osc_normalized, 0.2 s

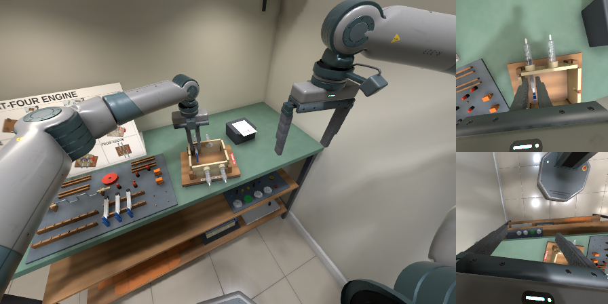R 431 -296 273, 0 0 -100, 0 100 0, 128. L 709 -11 88, 3 0 -100, -1 -100 0, 19. Base. Head -13 43. Camera 137 -21 577, 71 -17 -69, -23 -97 0

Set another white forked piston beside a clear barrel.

[0.000, 0.000, 0.000, 0.000, 0.000, 0.000, -1.00, -0.027, 0.035, 0.121, 0.002, 0.002, 0.013, 0.70, 0.000, 0.000, 0.000, 0.000, 0.000]
